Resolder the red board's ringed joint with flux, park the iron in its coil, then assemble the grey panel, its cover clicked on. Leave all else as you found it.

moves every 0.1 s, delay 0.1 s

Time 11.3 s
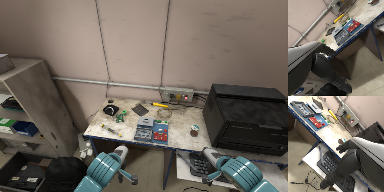C537 R567648318500600500509500600096t515488623i521606624m504606625e604607232 L479647321500600500492500400096t515512623i521394624m504394625e434620241 E505537

hold
B503499495
B511497484
B522494468
B532491453
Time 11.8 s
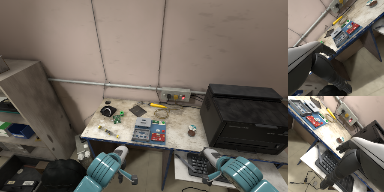C537 R571646319500600500511500599096t515488623i521606624m504606625e606606233 L484646324500600500489500401096t515512623i521394624m504394625e436619247 E505537

B540488441
B545486434
B548485431
B547485431
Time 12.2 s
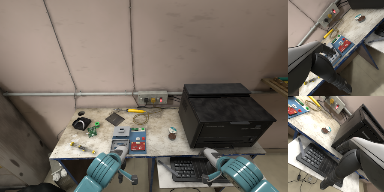C537 R569644318500600500510500599096t515488623i521606624m504606625e604603231 L481644322500600500490500401096t515512623i521394624m504394625e433617239 E505537

B543486435
B537489444
B530492456
B520494470
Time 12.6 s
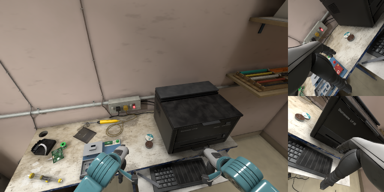C537 R565645314500600500510500600096t515488623i521606624m504606625e601604227 L477645317500600500491500400096t515512623i521394624m504394625e430618235 E505537

B509497486
hold
hold
hold
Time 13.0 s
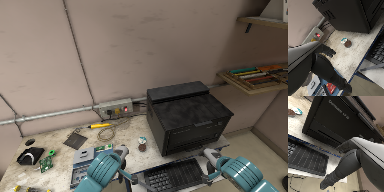C537 R566645310500600500509500600096t515488623i521606624m504606625e603604224 L478644313500600500491500400096t515512623i521394624m504394625e432618235 E505537

hold
hold
hold
hold
